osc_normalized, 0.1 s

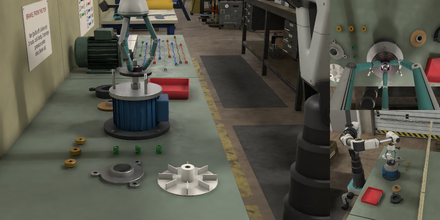R 501 -169 189, 0 0 -100, -50 -87 0, 32, tips 0 -21 198, 19 11 199, -21 13 199. Base. Camera 428 1027 466, -1 -95 -32, -100 1 -1

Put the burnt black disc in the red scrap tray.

[-0.003, -0.003, 0.070, 0.000, 0.000, 0.000, 0.80, 0.000, 0.000, 0.000, 0.000, 0.000, 0.000, 0.000, 0.000, 0.000, 0.000, 0.000, 0.000]
